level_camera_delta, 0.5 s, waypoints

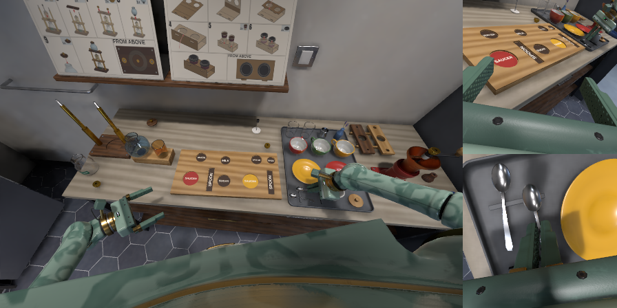R 333 693 299, -27 94 20, 9 -19 98, 5. L -269 603 211, 81 19 56, 58 -12 -81, 110. Base. Camera 723, 0 82 57, 100 0 0

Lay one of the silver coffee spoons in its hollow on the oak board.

R493477501500499500495 L500500500 B500500500
